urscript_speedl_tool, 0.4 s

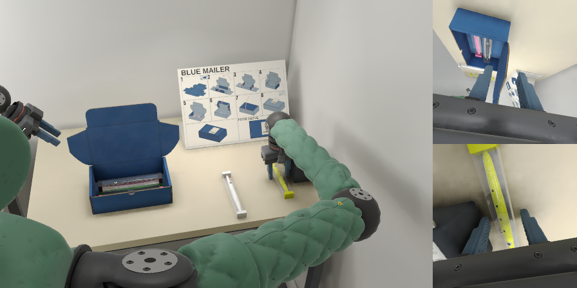R 234 1006 1201, 10 99 2, -97 10 -22, 49. L -486 824 1145, 65 74 16, -23 0 97, 40. Base. Camera 1880, 1 59 81, 100 -2 0

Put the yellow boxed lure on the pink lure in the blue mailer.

speedl(in_tool([0.001, 0.001, 0.010, 0.00, 0.00, 0.00]), a=5) # right
rq_move(140) # right
speedl(in_tool([-0.001, -0.001, -0.001, 0.00, 0.00, 0.00]), a=5) # left
rq_move(163) # left
set_base([0.000, 0.000, 0.000])
